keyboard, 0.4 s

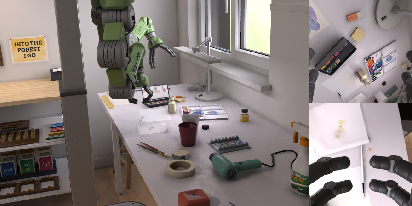R -97 530 1866, 0 100 -1, -100 0 7, 24, tips 18 -20 131, 18 19 130, -18 19 130, -18 -20 130. L 31 413 2380, 39 87 -31, 84 -47 -27, 126, tips 18 74 147, 18 -74 147, -18 -74 147, -18 74 147. Base. Camera 649, -1 27 96, 100 5 0

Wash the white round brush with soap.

R> a1 L> a1 r1 B 20 4 1.0
